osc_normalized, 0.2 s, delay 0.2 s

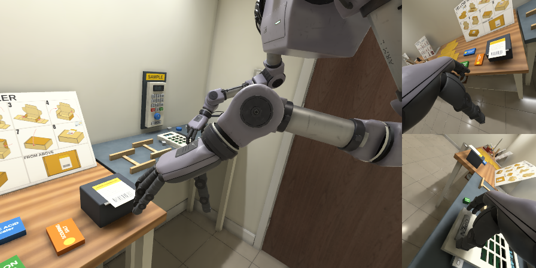R 243 -370 50, 1 -1 -100, 59 81 0, 76, tips 15 1 125, 25 92 125, 5 93 126, -11 40 62, -27 38 56. L 260 300 188, 0 0 -100, -100 0 0, 96, tips 15 12 123, 26 -105 124, 5 -106 125, -16 -106 122, -40 -102 103. Base. Camera 233 633 443, -1 -95 -32, -99 -4 13

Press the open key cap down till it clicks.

[0.078, 0.095, -0.002, 0.003, 0.007, 0.000, -0.58, 0.000, 0.000, 0.000, 0.000, 0.000, 0.000, 0.000, 0.000, 0.000, 0.000, 0.000, 0.000, 0.002, 0.000, 0.006, 0.000, 0.000, 0.000, 0.000, 0.000, 0.000, -1.00, 0.000, 0.000, 0.000, 0.000, 0.000, 0.000, 0.000, 0.000, 0.000, 0.000, 0.000, 0.000, 0.000, 0.000, 0.000, 0.000, 0.000, 0.000]
